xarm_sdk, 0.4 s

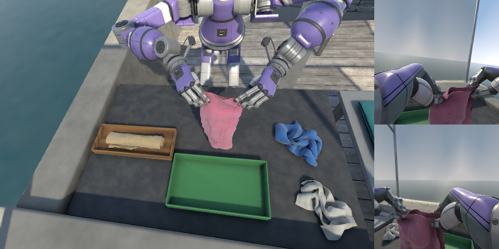R 629 -52 1135, 32 64 -70, 91 0 42, 0, tips 14 40 125, 20 51 126, 4 50 125, -12 47 122. L 629 57 1134, 29 -74 -61, -91 -1 -42, 0, tips 14 -39 125, 23 -50 126, 5 -50 126, -13 -47 121. Base. Camera 1038 -17 1647, -51 -14 -85, -10 99 -11
right.set_servo_cartesian([629.3, -51.9, 1134.6, 148.6, -35.5, 109.7])
right.set_gripper_position(0)
right.move_thumb(14.2, 40.0, 125.0)
right.move_index(20.4, 51.4, 125.9)
right.move_middle(4.5, 50.4, 125.4)
right.move_ring(-12.2, 46.9, 121.8)
left.set_servo_cartesian([629.2, 57.3, 1134.3, -145.2, -42.3, -114.7])
left.set_gripper_position(0)
left.move_thumb(13.8, -38.7, 124.9)
left.move_index(22.9, -50.0, 125.6)
left.move_middle(4.6, -49.9, 125.8)
left.move_ring(-12.8, -46.8, 121.3)
base.move(0.0, 0.0, 0.0)

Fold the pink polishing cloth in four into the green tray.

right.set_servo_cartesian([628.9, -51.8, 1134.9, 148.6, -35.5, 109.7])
right.move_thumb(18.1, 69.2, 111.9)
right.move_index(19.4, 33.4, 117.8)
right.move_middle(4.9, 42.4, 121.2)
right.move_ring(-12.2, 47.6, 121.8)
left.set_servo_cartesian([628.8, 57.5, 1134.5, -145.2, -42.2, -114.7])
left.move_thumb(18.5, -67.9, 111.8)
left.move_index(18.6, -32.3, 117.6)
left.move_middle(5.1, -41.9, 121.1)
left.move_ring(-12.7, -47.4, 121.1)
base.move(26.3, -14.0, -0.7)
